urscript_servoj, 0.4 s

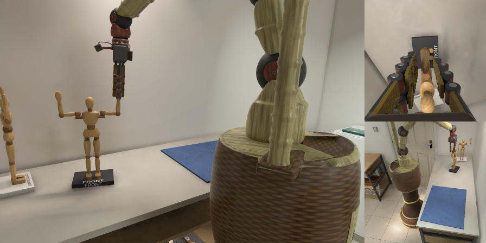R joints 1 13 28 82 3 54 130, 647 3 1188, 4 5 -100, -73 68 1, 26. Torso joints 373. Base. Camera -144 776 1341, 52 -82 -24, -84 -54 3
servoj([0.0198, 0.2341, 0.4950, 1.4231, 0.0605, 0.9494, 2.2680])
rq_move(204)
set_torso([0.373])
set_base([0.000, 0.000, 0.0000])

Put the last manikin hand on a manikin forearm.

servoj([0.0435, 0.1879, 0.4877, 1.4519, 0.0609, 0.9745, 2.2454])
